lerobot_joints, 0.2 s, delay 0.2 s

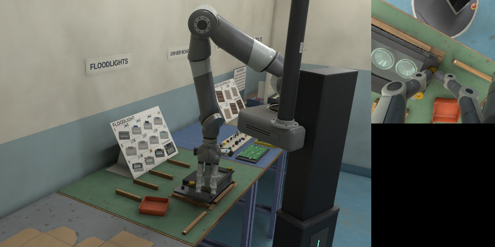R joints -54 53 -14 140 -37 -18 -46, 282 179 116, 0 0 -100, -73 68 0, 2, tips 0 -13 176, 30 121 160, 0 12 179, -30 123 158. Torso joints 988. Base. Camera -789 1114 830, 76 -57 -31, -59 -81 4
{"j1.pos": -54.3, "j2.pos": 52.6, "j3.pos": -13.6, "j4.pos": 140.5, "j5.pos": -37.2, "j6.pos": -18.5, "j7.pos": -46.0, "grip.pos": 1, "thumb_x.pos": 0.0, "thumb_y.pos": -13.4, "thumb_z.pos": 176.5, "index_x.pos": 30.3, "index_y.pos": 121.2, "index_z.pos": 160.1, "middle_x.pos": 0.0, "middle_y.pos": 11.6, "middle_z.pos": 178.9, "ring_x.pos": -30.3, "ring_y.pos": 123.2, "ring_z.pos": 158.4, "t1.pos": 988.3, "forward.pos": 0.0, "left.pos": 0.0, "turn_left.pos": 0.0}

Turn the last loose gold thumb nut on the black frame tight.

{"j1.pos": -46.8, "j2.pos": 51.7, "j3.pos": -7.0, "j4.pos": 140.2, "j5.pos": -21.9, "j6.pos": -14.5, "j7.pos": -29.5, "grip.pos": 0, "thumb_x.pos": 0.0, "thumb_y.pos": 4.1, "thumb_z.pos": 166.2, "index_x.pos": 30.3, "index_y.pos": 111.1, "index_z.pos": 167.5, "middle_x.pos": 0.0, "middle_y.pos": -19.0, "middle_z.pos": 161.8, "ring_x.pos": -30.3, "ring_y.pos": 110.7, "ring_z.pos": 167.6, "t1.pos": 988.2, "forward.pos": 0.0, "left.pos": 0.0, "turn_left.pos": 0.0}
